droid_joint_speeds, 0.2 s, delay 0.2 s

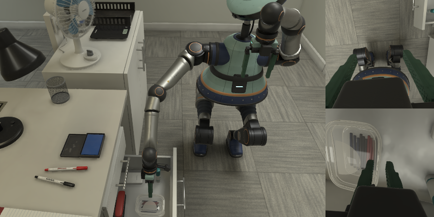R joints 68 41 -112 42 -72 41 -91, 551 -435 362, 23 0 -97, -97 1 -23, 20. L joints 147 -17 -135 34 -14 111 -139, 409 -33 960, 0 0 -100, 0 -100 0, 80. Torso joints 13. Camera 1248 -343 1514, -75 -3 -66, -4 100 -1

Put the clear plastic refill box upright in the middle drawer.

[0.66, 0.28, -0.46, 0.79, -0.35, 0.14, 0.43, 0.75, -0.01, -0.01, 0.00, -0.01, 0.00, 0.00, 0.00, 0.00, 0.003]
